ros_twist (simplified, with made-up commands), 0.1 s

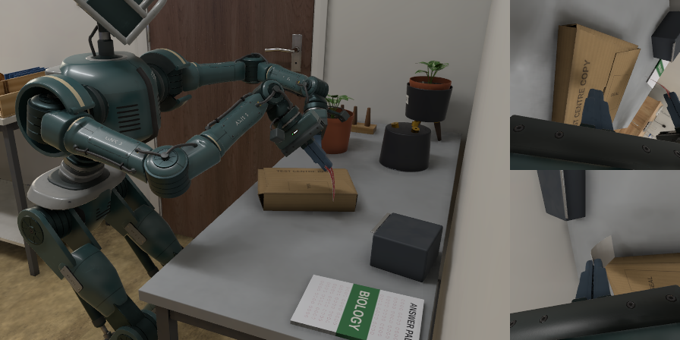R 598 46 146, 67 11 -73, -72 -16 -68, 0. L 527 224 89, 26 -59 -76, 30 -70 65, 0. Base. Camera 875 -1000 569, -37 85 -38, 92 40 1

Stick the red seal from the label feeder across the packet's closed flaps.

right_twist: {linear: {x: -0.096, y: 0.126, z: 0.009}, angular: {x: -0.03, y: 0.29, z: 0.49}}
right_gripper: {position: 0.000}
left_twist: {linear: {x: 0.067, y: 0.008, z: -0.027}, angular: {x: 0.00, y: 0.00, z: 0.00}}
left_gripper: {position: 0.000}
cmd_vel: {linear: {x: 0.000, y: 0.000}, angular: {z: 0.00}}
